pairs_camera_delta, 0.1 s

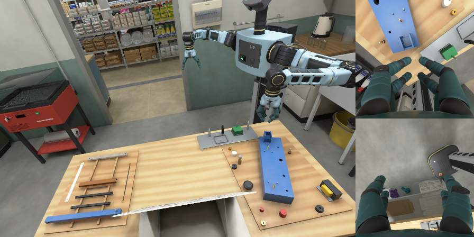R 107 -405 1404, 15 79 59, 98 -4 -18, 112, tips 19 -66 131, 19 66 131, -19 66 131, -19 -66 131. L 449 -5 902, 14 79 59, -83 -24 51, 13, tips 19 15 131, 19 -14 130, -19 -14 130, -19 14 130. Base. Camera 770, -14 -79 -60

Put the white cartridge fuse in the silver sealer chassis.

R: position x=+0 y=+0 z=+0 rotation rx=+0.1 ry=+0.0 rz=+0.0 index index_x=+0 index_y=+0 index_z=+0 | L: position x=+54 y=+27 z=-37 rotation rx=+2.4 ry=+14.0 rz=+9.8 grip=+3 thumb thumb_x=+0 thumb_y=+1 thumb_z=+0 index index_x=+0 index_y=-3 index_z=+1 middle middle_x=+0 middle_y=-3 middle_z=+1 ring ring_x=+0 ring_y=+3 ring_z=+1
